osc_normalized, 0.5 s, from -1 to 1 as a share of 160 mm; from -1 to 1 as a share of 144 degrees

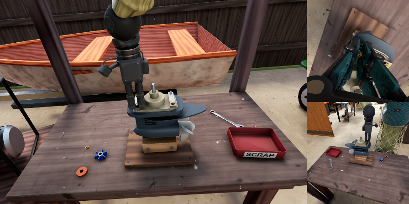R 656 -169 256, 0 0 -100, 92 39 0, 8. Base. Camera 236 -331 553, 80 20 -56, 20 -98 -7

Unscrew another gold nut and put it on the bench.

[0.000, -0.002, 0.002, 0.000, -0.001, 0.277, 1.00, 0.000, 0.000, 0.000]
